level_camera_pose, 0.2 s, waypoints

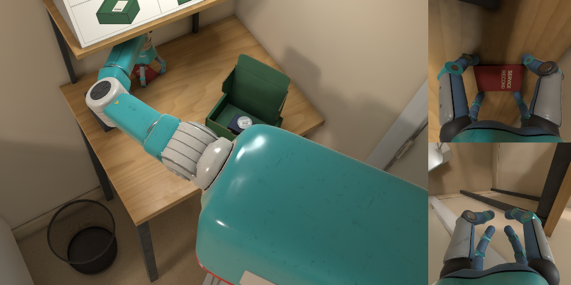R 427 1249 542, -45 67 59, 28 -52 81, 28, tips 0 -21 123, 21 0 123, 0 21 123, -21 0 123. L -151 1160 923, 0 100 1, -100 0 -3, 92, tips 0 54 123, 52 0 122, 0 -52 123, -47 0 123. Base. Camera 2031, 5 87 50, 100 -6 0
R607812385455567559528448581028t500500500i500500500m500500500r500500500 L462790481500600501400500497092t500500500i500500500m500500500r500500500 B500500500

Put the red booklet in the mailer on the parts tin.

R607812386455567559528448581028 L462793480498600500400498497074t500492500i493500501m500508501r507500500
